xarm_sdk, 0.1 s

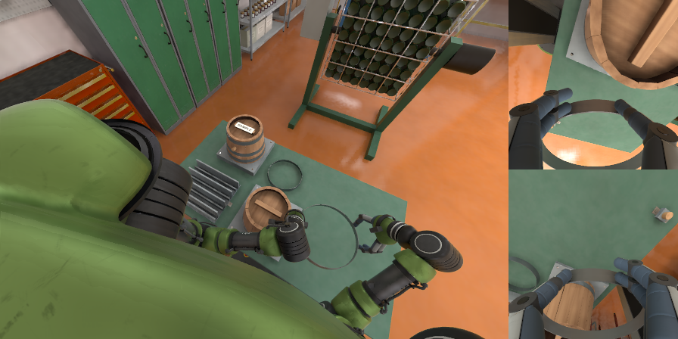R 385 -261 240, -8 16 -98, -83 -56 -2, 61, tips 0 -40 146, 12 37 147, -12 39 147. L 276 -37 234, 7 -15 -99, 95 31 1, 61, tips 0 40 146, 12 -38 147, -12 -39 147. Base. Camera 91 28 919, 44 26 -86, 50 -87 0
right.set_servo_cartesian([385.3, -260.6, 240.0, -178.9, 10.1, -56.0])
right.set_gripper_position(410)
right.move_thumb(0.0, -39.8, 145.8)
right.move_index(11.5, 37.5, 146.5)
right.move_middle(-11.5, 38.7, 146.6)
left.set_servo_cartesian([276.4, -37.2, 234.5, 179.2, 9.6, 107.8])
left.set_gripper_position(411)
left.move_thumb(0.0, 39.8, 146.1)
left.move_index(11.5, -37.8, 147.0)
left.move_middle(-11.5, -39.0, 146.7)
base.move(0.0, 0.0, 0.0)

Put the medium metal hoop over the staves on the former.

right.set_servo_cartesian([379.6, -250.4, 239.0, -178.9, 11.5, -54.9])
right.set_gripper_position(307)
right.move_thumb(0.0, -39.3, 146.0)
right.move_index(11.5, 38.0, 146.6)
right.move_middle(-11.5, 28.3, 145.5)
left.set_servo_cartesian([280.3, -45.0, 237.9, 179.1, 11.6, 107.2])
left.set_gripper_position(310)
left.move_thumb(0.0, 38.9, 145.7)
left.move_index(11.5, -38.2, 146.5)
left.move_middle(-11.5, -27.1, 144.8)
base.move(-2.4, 16.2, 3.7)
